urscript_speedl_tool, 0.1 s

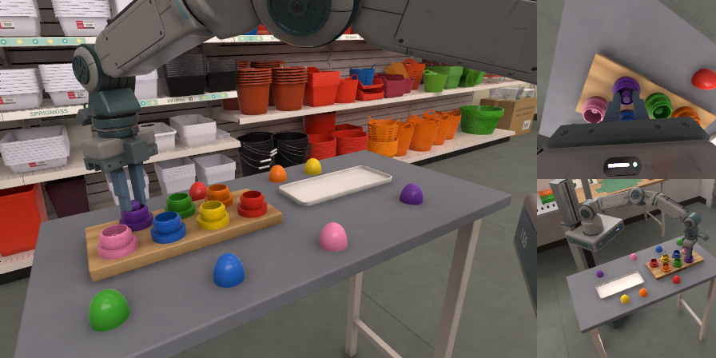R -250 235 529, 0 100 0, 46 0 89, 21. Base. Camera 304, -1 36 93, 100 4 0

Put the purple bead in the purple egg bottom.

speedl(in_tool([0.001, -0.003, -0.005, 0.00, 0.00, 0.00]), a=5)
rq_move(116)
set_base([0.000, 0.000, 0.00])
